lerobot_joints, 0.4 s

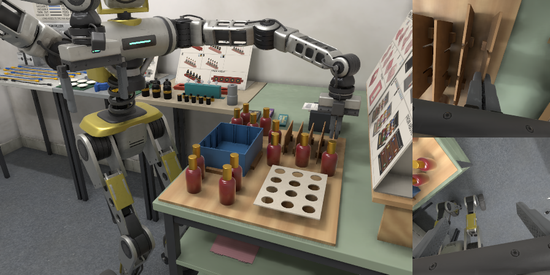R joints -15 128 32 126 -53 78 -132, 318 -249 270, 0 0 -100, 0 -100 0, 110. L joints 92 33 -113 43 -73 76 -60, 591 348 73, 0 0 -100, 93 37 0, 2. Torso joints 392. Base. Camera 960 -537 478, -66 62 -42, 69 72 -3
{"right_j1.pos": -15.0, "right_j2.pos": 128.1, "right_j3.pos": 31.8, "right_j4.pos": 126.4, "right_j5.pos": -53.1, "right_j6.pos": 78.0, "right_j7.pos": -131.9, "right_grip.pos": 100, "left_j1.pos": 91.5, "left_j2.pos": 32.7, "left_j3.pos": -112.7, "left_j4.pos": 43.1, "left_j5.pos": -72.9, "left_j6.pos": 76.3, "left_j7.pos": -60.0, "left_grip.pos": 2, "t1.pos": 391.9, "forward.pos": 0.0, "left.pos": 0.0, "turn_left.pos": 0.0}

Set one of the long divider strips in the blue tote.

{"right_j1.pos": -14.9, "right_j2.pos": 128.1, "right_j3.pos": 31.9, "right_j4.pos": 126.3, "right_j5.pos": -52.9, "right_j6.pos": 78.1, "right_j7.pos": -131.9, "right_grip.pos": 100, "left_j1.pos": 103.2, "left_j2.pos": 35.1, "left_j3.pos": -114.8, "left_j4.pos": 50.0, "left_j5.pos": -70.7, "left_j6.pos": 84.3, "left_j7.pos": -56.4, "left_grip.pos": 0, "t1.pos": 391.2, "forward.pos": 0.0, "left.pos": 0.0, "turn_left.pos": 0.0}
